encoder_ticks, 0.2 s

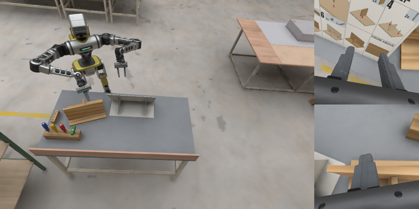R joints 112 42 -119 112 52 -59 -94, 553 -171 237, 71 0 -71, 0 -100 0, 0. L joints 87 54 -70 118 -107 81 43, 489 168 306, 54 -20 -82, -34 -94 0, 42. Torso joints 422. Base. Camera 1573 -282 1437, -47 39 -79, 53 84 10
3317,2529,699,3325,2641,1374,973,0,3042,2657,1249,3389,825,2966,2541,42,422,0,0,2048

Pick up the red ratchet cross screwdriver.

3317,2529,699,3325,2641,1374,973,0,3041,2658,1249,3389,826,2965,2541,42,422,0,0,2048
